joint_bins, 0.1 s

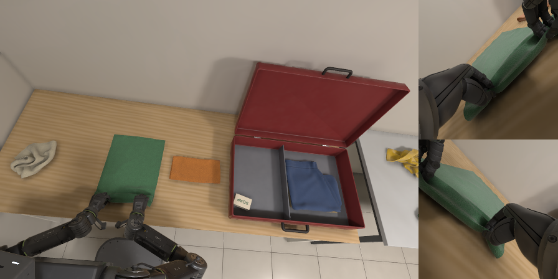R joints 6 39 -62 119 -27 -64 74, 382 -100 801, 27 2 -96, 96 9 27, 0, tips 13 36 102, 13 49 105, 3 46 104, -11 44 102, -24 44 92. L joints 0 30 -58 117 -31 -65 66, 372 62 800, 26 -3 -96, -96 10 -26, 0, tips 14 -34 103, 19 -47 106, 4 -46 105, -11 -42 103, -24 -42 92. Torso joints 783. Base. Camera 180 -328 1965, 45 -7 -89, 7 -99 12

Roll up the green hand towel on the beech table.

128 129 128 130 131 127 127 0 128 128 128 128 128 128 128 128 128 128 128 128 128 128 128 129 127 128 129 132 125 125 0 128 128 128 128 128 128 128 128 128 128 128 128 128 128 128 128 128 128 128
